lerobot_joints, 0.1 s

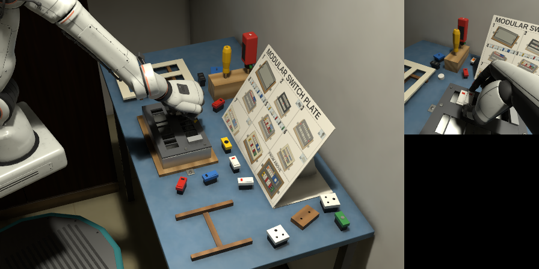R joints 33 15 128 77 31 -88, 571 -156 88, 14 38 -91, 94 -35 0, 22, tips 22 36 176, 22 97 178, 9 63 89, -14 61 79, -31 59 73. Torso joints 496. Base. Camera -160 -1231 1155, 45 59 -67, 79 -61 -1
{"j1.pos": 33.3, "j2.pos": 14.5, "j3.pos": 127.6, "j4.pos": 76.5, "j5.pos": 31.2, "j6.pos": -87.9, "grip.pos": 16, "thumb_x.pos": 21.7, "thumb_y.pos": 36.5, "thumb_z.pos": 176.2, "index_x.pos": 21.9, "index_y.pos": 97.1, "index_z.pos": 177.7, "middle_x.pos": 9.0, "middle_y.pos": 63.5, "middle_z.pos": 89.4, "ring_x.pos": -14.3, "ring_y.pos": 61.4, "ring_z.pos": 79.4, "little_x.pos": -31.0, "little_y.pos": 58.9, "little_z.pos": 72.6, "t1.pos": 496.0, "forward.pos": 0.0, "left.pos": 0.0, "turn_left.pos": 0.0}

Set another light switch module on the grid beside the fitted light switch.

{"j1.pos": 33.3, "j2.pos": 14.3, "j3.pos": 127.6, "j4.pos": 76.0, "j5.pos": 31.2, "j6.pos": -87.3, "grip.pos": 17, "thumb_x.pos": 21.7, "thumb_y.pos": 34.9, "thumb_z.pos": 176.3, "index_x.pos": 22.0, "index_y.pos": 98.1, "index_z.pos": 177.7, "middle_x.pos": 9.0, "middle_y.pos": 63.5, "middle_z.pos": 89.4, "ring_x.pos": -14.5, "ring_y.pos": 61.9, "ring_z.pos": 78.9, "little_x.pos": -29.9, "little_y.pos": 58.4, "little_z.pos": 73.3, "t1.pos": 496.0, "forward.pos": 0.0, "left.pos": 0.0, "turn_left.pos": 0.0}
